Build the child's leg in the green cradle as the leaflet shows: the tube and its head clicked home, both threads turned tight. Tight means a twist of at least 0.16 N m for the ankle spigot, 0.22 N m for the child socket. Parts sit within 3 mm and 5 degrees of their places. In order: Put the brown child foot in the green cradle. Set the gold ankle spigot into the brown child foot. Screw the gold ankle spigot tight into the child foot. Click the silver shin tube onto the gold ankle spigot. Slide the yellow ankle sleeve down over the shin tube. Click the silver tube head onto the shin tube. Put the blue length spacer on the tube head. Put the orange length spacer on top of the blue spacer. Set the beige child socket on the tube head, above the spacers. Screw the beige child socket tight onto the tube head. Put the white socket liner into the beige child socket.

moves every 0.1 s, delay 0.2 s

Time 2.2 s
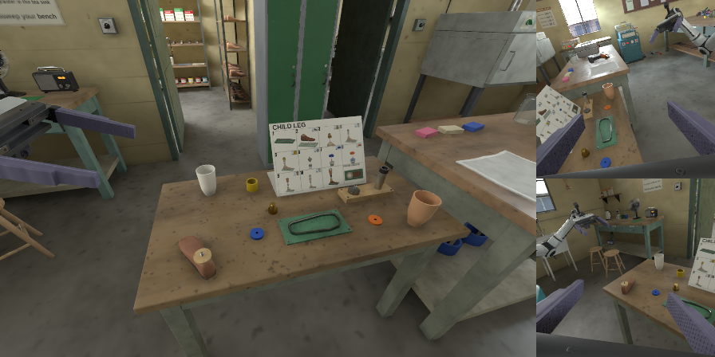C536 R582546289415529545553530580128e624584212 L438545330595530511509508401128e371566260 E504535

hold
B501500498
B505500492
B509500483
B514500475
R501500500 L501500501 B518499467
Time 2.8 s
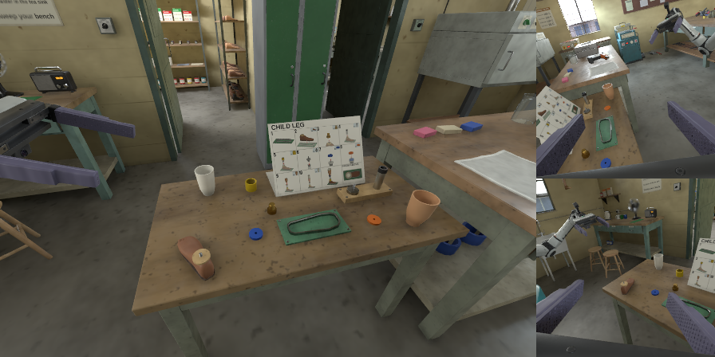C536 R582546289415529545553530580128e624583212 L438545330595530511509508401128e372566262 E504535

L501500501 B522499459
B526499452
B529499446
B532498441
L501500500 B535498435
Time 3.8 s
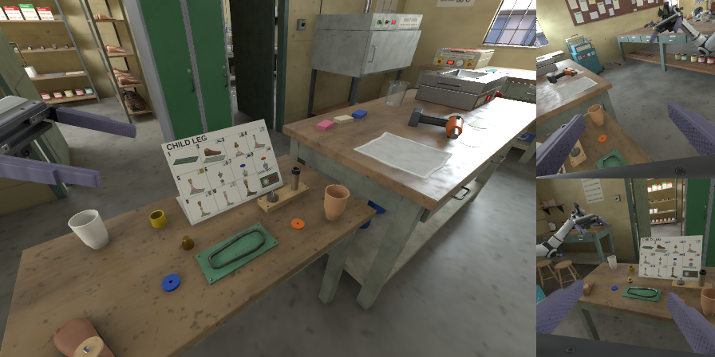C536 R583546289416529545553530579128e624583212 L438545331595530511509508401128e371566261 E504535

L500500500500500500500 B543496420
B543496421
B542497422
R500500499 B541498424
B539497427
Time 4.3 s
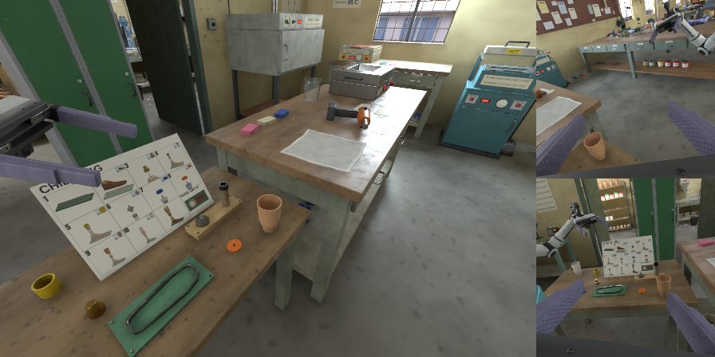C536 R583546289415529545553530579128e624583211 L438545331595530510508508401128e373566267 E504535

B537497431
B535498435
R500500500 B532499441
B529499447
B525499453
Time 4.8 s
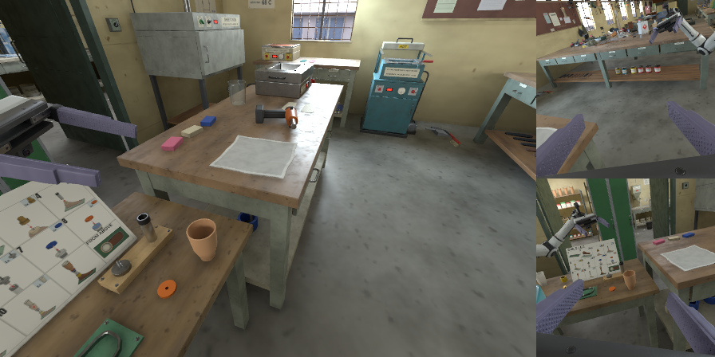C536 R583546289415529545553530579128e624583212 L438545331595530510508508401128e372566261 E504535

R500500500 B521499460
L499499499 B517499468
B513499476
L499500499 B509500484
R499499500 L499500499 B505500492
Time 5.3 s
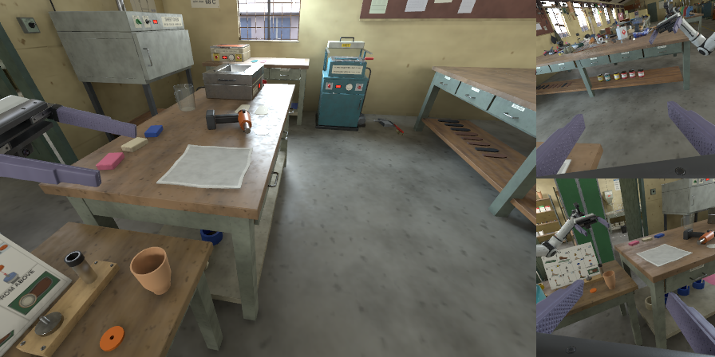C536 R583546289415529545553530579128e624583212 L438545330595530510508508401128e372566262 E504535

B501500500
B499500508
B500500515
B500500522
L499501501 B500500529
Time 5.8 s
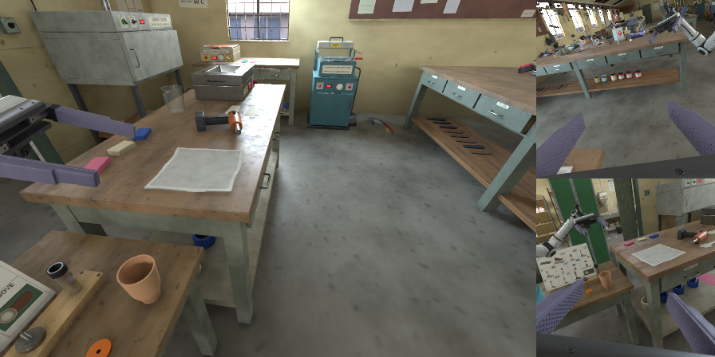C536 R582546289415529545553530580128e624583214 L438545330595530511509508401128e371566260 E504535

R499500500 L499500499 B500500537
B501500543
B501500549
R500500501 B500500555
L499500500 B500500560
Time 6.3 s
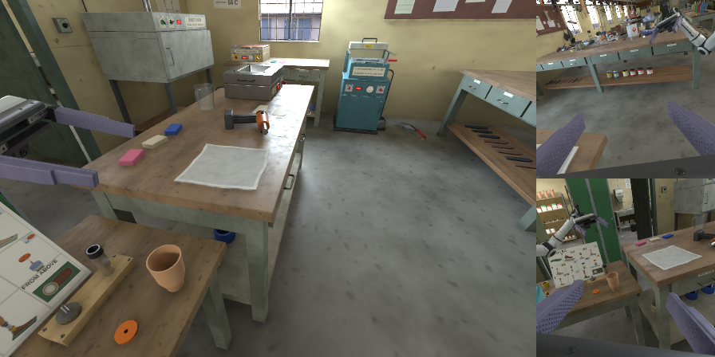C536 R582546289415529545553530580128e624583212 L438545330595530511509508401128e371566260 E504535

B500500565
L500500500500499500500 B500500569
B501500573
B501500576
B500500578
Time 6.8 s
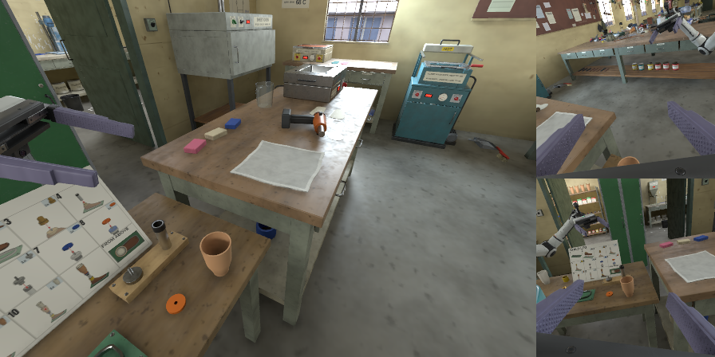C536 R582546289415529545552530580128e624583216 L437545330595530512510508401128e369566256 E504535

B500500579
R499500500 B500500580
R500500501500500500500 L500500500 B500500581
R500500500 B501500581
B501500580
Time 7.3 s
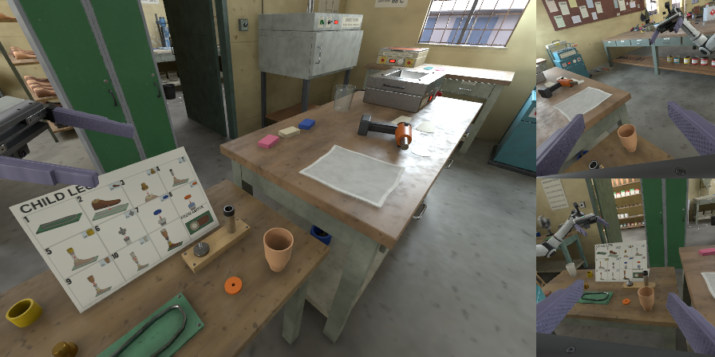C536 R582546290415529545552530580128e624583217 L437545330595530512510508401128e369566255 E504535

L500500500 B500500578
B500500575
B500500572
B500500569
B500500565
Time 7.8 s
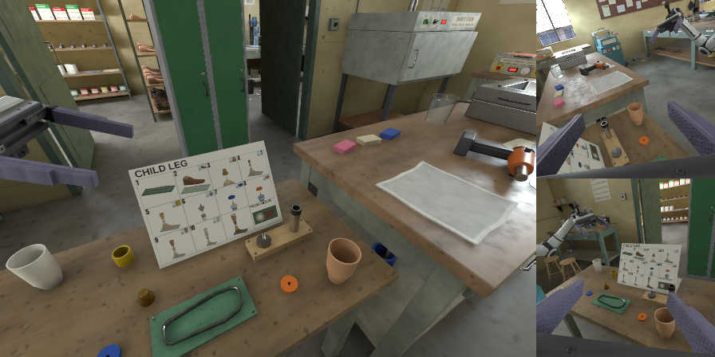C536 R582546289415529544552530580128e624583216 L437545330595530512510508401128e369566256 E504535

B501500560
L501500500 B501500554
R501500500 B500500548
B500500542
B500500536
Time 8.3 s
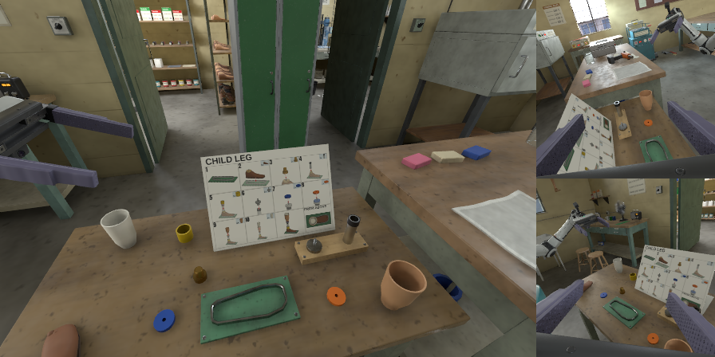C536 R582546289415529545552530580128e624583215 L437545330595530512510508401128e370566257 E504535

L501500501500501500500 B500500529
B500500522
R501500499 B500500515
L501501500 B500500507
hold
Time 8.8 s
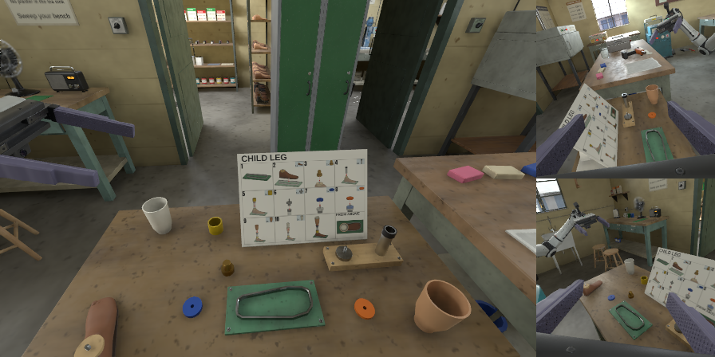C536 R582546289415529545552530580128e624583212 L438545330595530511509508401128e371566260 E504535

hold
L500500500
hold
hold
E500503
E498520
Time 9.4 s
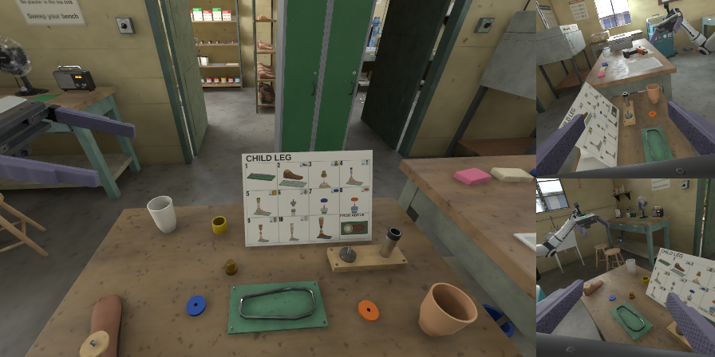C536 R582546289415529545552530580128e624583212 L438545330595530511509508401128e371566260 E504535

E495546
E493566
E494565
E496543
hold
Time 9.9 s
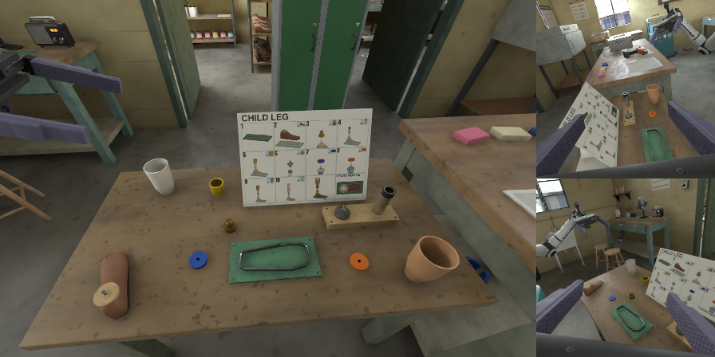C549 R581541293414529543550530581128e624578218 L435540331595530513511508401128e370561259 E503548

hold
hold
hold
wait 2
L499508500503498507460
L497518501507496514460
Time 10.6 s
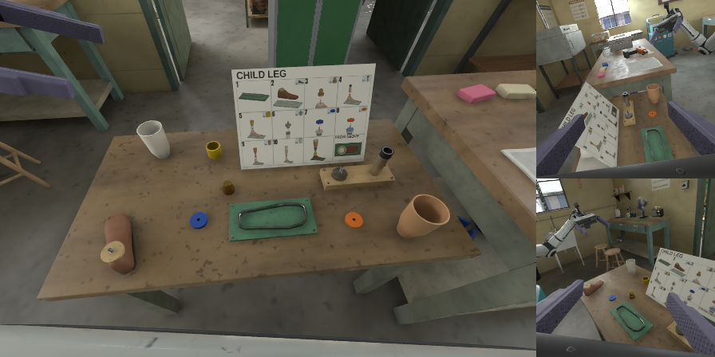C553 R580539295414529542550530581128e624577219 L434539331594531515512509401128e370560259 E502553

L497526503510493523460
L496533506512490531461
L494538508512487535500
L492541510510484535500
L489542509508478531500
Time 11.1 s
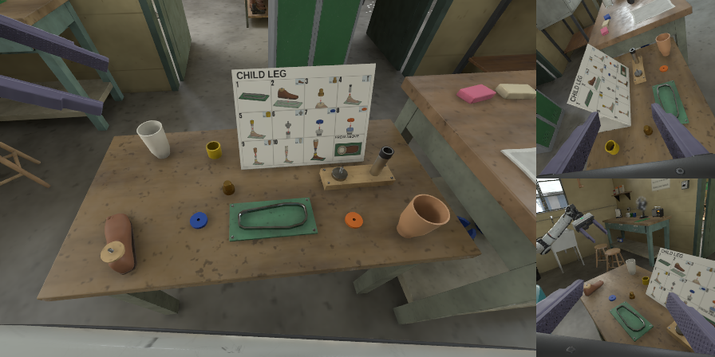C553 R580539295414529542550530581128e624577219 L433555334567565536517534407078e365552250 E502553

L488541507506472524500
L489535502504468513500
L490529499503466502500
L491527495501464493500
L491525492500462487500
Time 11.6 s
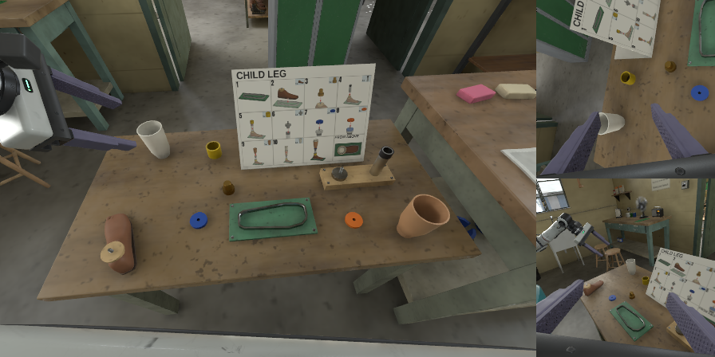C553 R580539295414529542550530581128e624577219 L427576336513577563547551428078e364550249 E502553

L491525490499462484500
L490526487497463481500
L489528482494464480500
L488530478490464480500
L487532474486465480500e502511494
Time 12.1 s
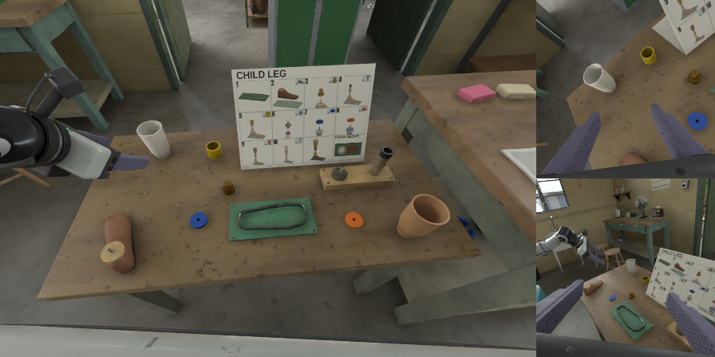C553 R580539295414529542550530581128e624577219 L421592328491581558597521485078e367559250 E502553

L487534468483468481500
L487536460479471482500
L485536454476474483500
L483535454477480489500
L483532459481486495500
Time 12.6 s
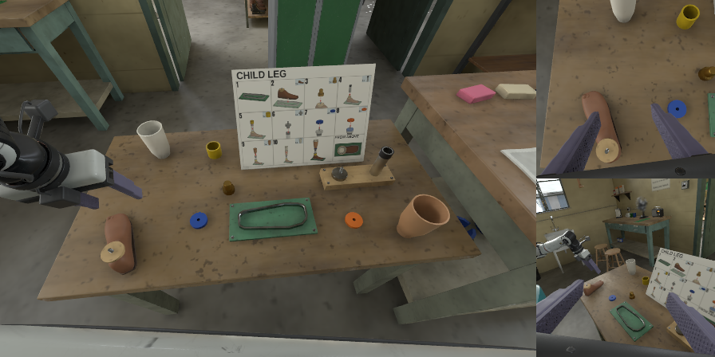C553 R580539295414529542550530581128e624577219 L414610309498597523593494535078e364556241 E502553

L487524470486492499500
L492516481491496500500
L497508490496498500500
hold
hold
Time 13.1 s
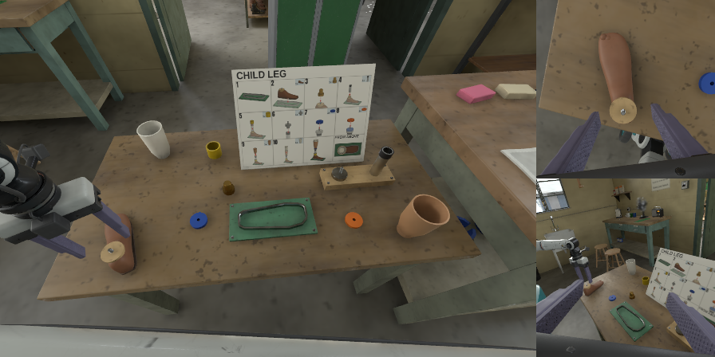C553 R580539295414529542550530581128e624577219 L409622295500600500586500551078e361548236 E502553

hold
L499510500
L499521500
L499530500
L499535500
L499530500
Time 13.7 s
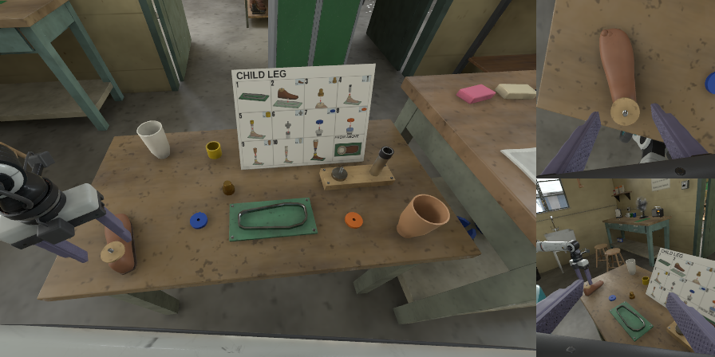C553 R580539295414529542550530581128e624577219 L408630295500600500586500550078e362553236 E502553

L499520501
L500509500
L500502500
hold
L500500500500500500460
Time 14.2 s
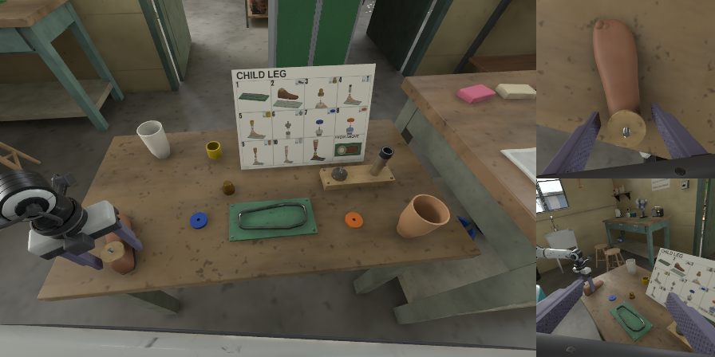C553 R580539295414529542550530581128e624577219 L408639295500600500586500550078e364559235 E502553

L500500500500500500460
L500500500500500500460
L500500500500500500460
L500500500500500500460
L500500500500500500490
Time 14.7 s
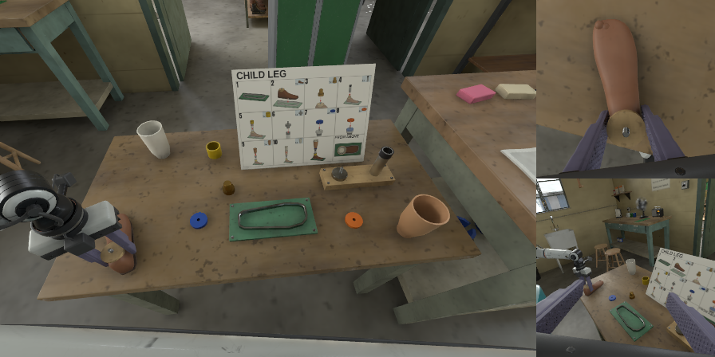C553 R580539295414529542550530581128e624577219 L408639295500600500586500550048e364559235 E502553

L500500500500500500490
L500500500500500500490
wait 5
L501492502501501501500
L504484505503503502500
L513483514507507503500
L524485524511513504500
L535487531515522505500
L544487535516528506500
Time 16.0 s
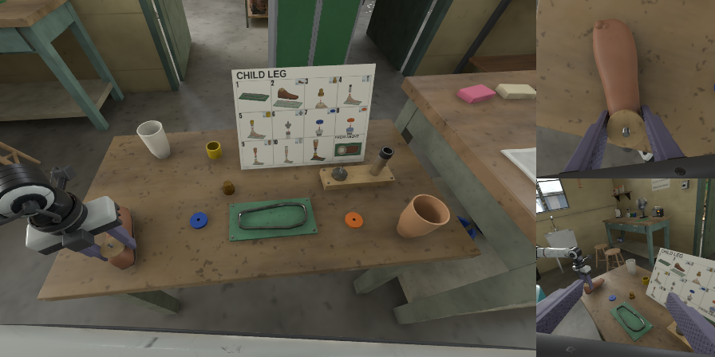C553 R580539295414529542550530581128e624577219 L414633301496599510592499540048e366564238 E502553

L549488532512532505500
L551489528507535505500
L552490523504537505500
L553491518502537506500
L553492513501537506500
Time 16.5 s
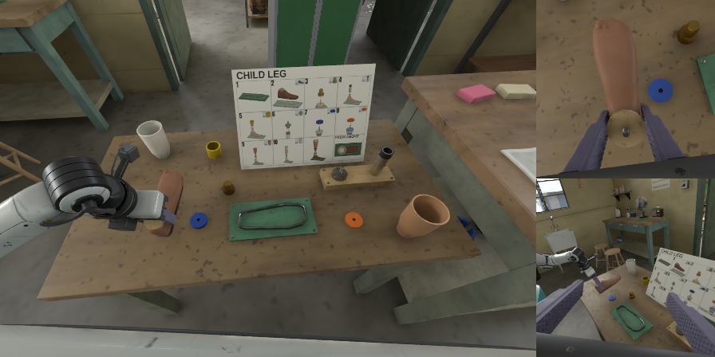C553 R580539295414529542550530581128e624577219 L438627316499595530599505485048e380580256 E502553

L553492510501538506500
L555494507502538506500
L556496505501537506500
L557500501495535507500
L556504498489532508500e550487541
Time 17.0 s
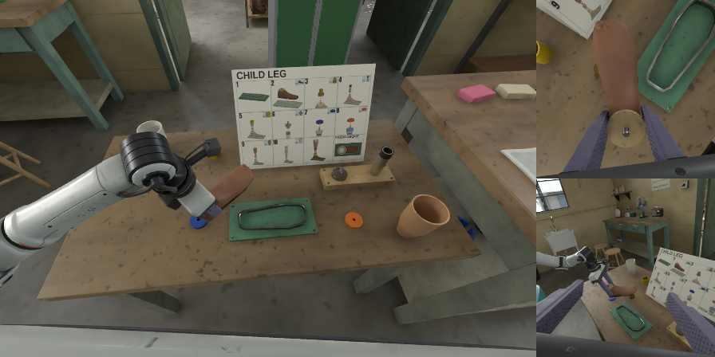C553 R580539295414529542550530581128e624577219 L468624322508596528562517424048e399583277 E502553

L549508499487526508500e551484536
L540510500488520507500
L529510500491513505500
L518507501494507503500
L508504501497503501500
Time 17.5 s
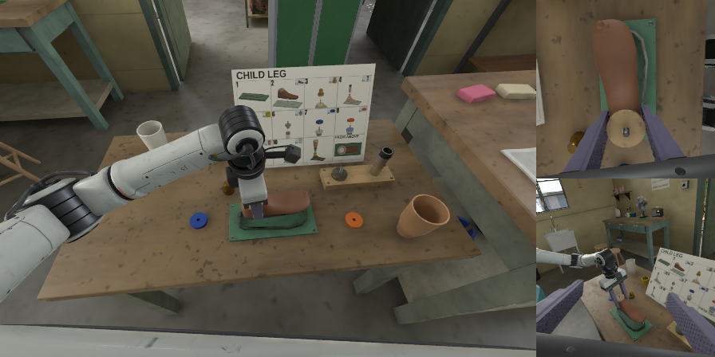C553 R580539295414529542550530581128e624577219 L494628322502600504514503401048e426576294 E502553

hold
hold
L493501500e490496501
L486502499e482492502
L482503499500500499500e479495499
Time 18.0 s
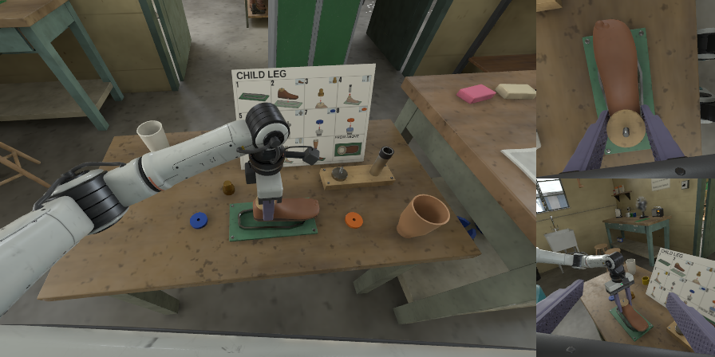C553 R580539295414529542550530581128e624577219 L496630322500600500510500400048e428575295 E502553

L482504498
L487505499
L494506500
L498508500
L499509500
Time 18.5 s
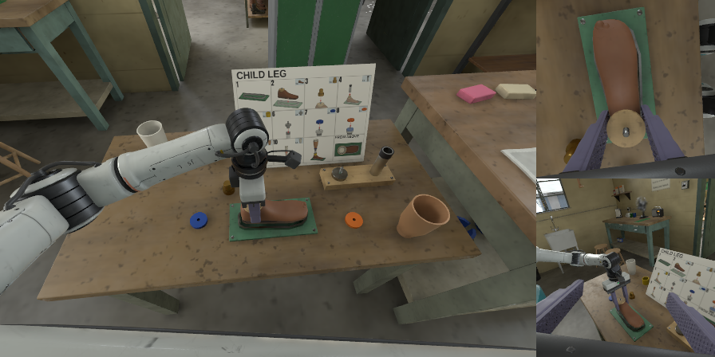C553 R580539295414529542550530581128e624577219 L489633322501600500510500400048e420575294 E502553

L500508500
L501508500
L501506500
L501503500500500501500
hold
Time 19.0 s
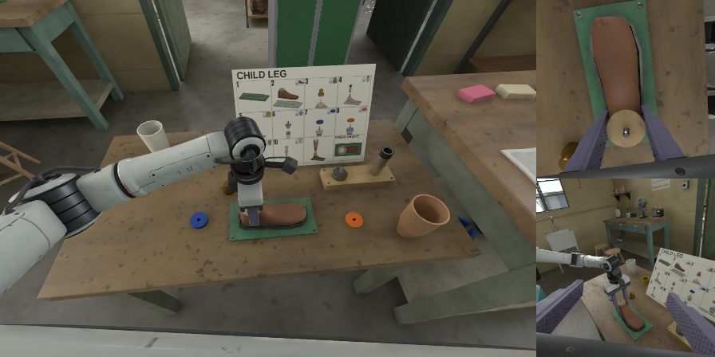C553 R580539295414529542550530581128e624577219 L489637322501600500509500400048e419576293 E502553

hold
L499499500500500500500
L498498500500500499500
L497497500
L497498500
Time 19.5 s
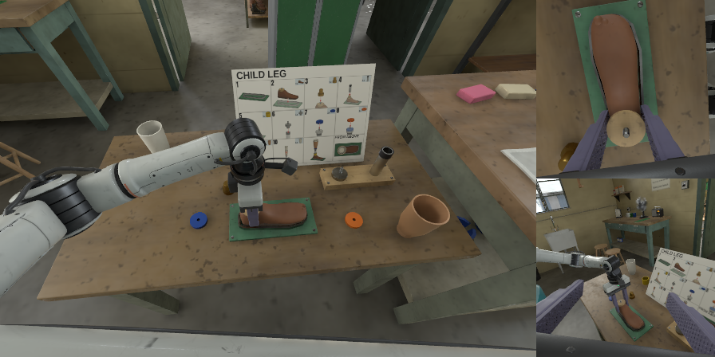C553 R580539295414529542550530581128e624577219 L488636322501600500509500400048e418576292 E502553

L498499500
L499499500501500501500
L500499500501500502500
L501500500500500503500
L501500501500500503500
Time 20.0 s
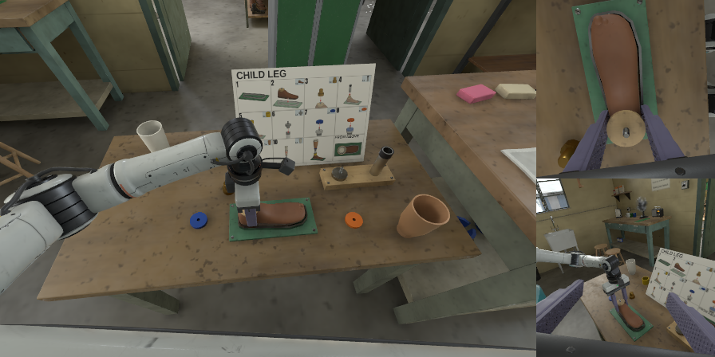C553 R580539295414529542550530581128e624577219 L487636321500600500509500400048e418576292 E502553

L501501501500500503500
L501501500500500502500
L501502500501500502500
L500501500
hold
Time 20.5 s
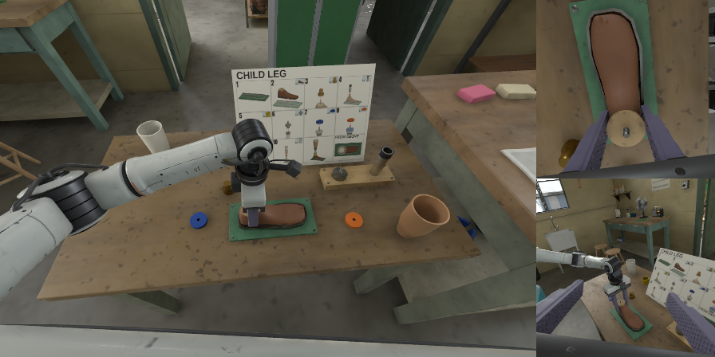C553 R580539295414529542550530581128e624577219 L488637321494600500509501400048e422575294 E502553

hold
L500501500500500500522
hold
hold
hold
hold
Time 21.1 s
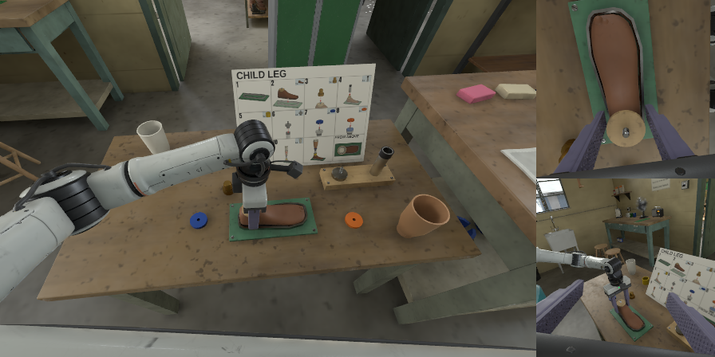C553 R580539295414529542550530581128e624577219 L488637322494600500509501400070e422575294 E502553

hold
L500495500
L501486500
L501476501
L502469500e498476512
L500469504502495499500e493469513
